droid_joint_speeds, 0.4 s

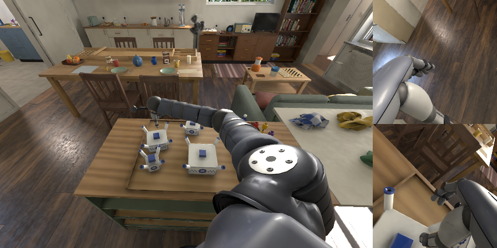R joints 54 44 -57 73 31 -70 63, 669 -386 144, 1 -1 -100, 82 -57 1, 62, tips 15 8 124, 24 85 125, 6 85 125, -10 40 67, -22 39 60. L joints 81 58 -48 110 69 -98 41, 534 295 454, 0 0 -100, -100 0 0, 96, tips 15 12 123, 21 -106 124, 4 -106 125, -13 -107 122, -28 -104 102. Torso joints 830. Base. Head -46 43. Camera 108 -59 706, 51 -52 -68, -72 -70 0

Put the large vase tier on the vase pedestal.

[-0.07, 0.03, 0.00, 0.16, -0.03, -0.04, 0.08, 0.35, 0.000, 0.000, 0.000, 0.000, 0.000, 0.000, 0.000, 0.000, 0.000, 0.000, 0.000, 0.000, 0.000, 0.000, 0.000, 0.00, 0.00, 0.00, 0.00, 0.00, 0.00, 0.00, 0.00, 0.000, 0.000, 0.000, 0.000, 0.000, 0.000, 0.000, 0.000, 0.000, 0.000, 0.000, 0.000, 0.000, 0.000, 0.000, 0.000, 0.000, 0.000, 0.000, 0.00, 0.00]
